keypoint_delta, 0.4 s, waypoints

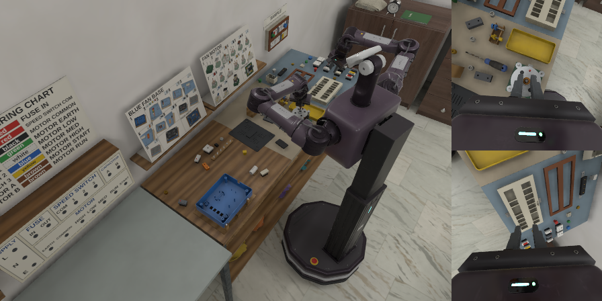R 579 1203 1660, -5 94 33, -59 -30 75, 24. L 353 1247 1406, 19 86 47, 92 0 -38, 15. Base. Camera 1440, -5 76 65, 100 6 0

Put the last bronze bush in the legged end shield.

R500500500500500500500500500 L499511496487498512515497500 B500500500
